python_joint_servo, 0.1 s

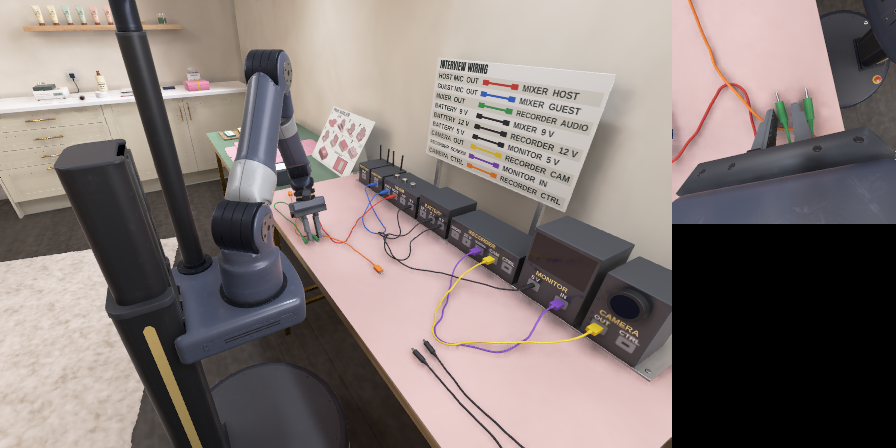R joints -50 43 104 -20 54 154, 309 204 835, 2 -42 -91, -100 -3 0, 22. Torso joints 495. Base. Camera -42 -670 1429, 38 77 -51, 89 -45 -1
arm.servo_j([-0.881, 0.753, 1.812, -0.354, 0.942, 2.681])
arm.gripper.move(0.022)
torso.move(0.495)
base.move(0.000, 0.000, 0.000)

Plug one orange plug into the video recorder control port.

arm.servo_j([-0.880, 0.757, 1.810, -0.354, 0.939, 2.681])
arm.gripper.move(0.023)
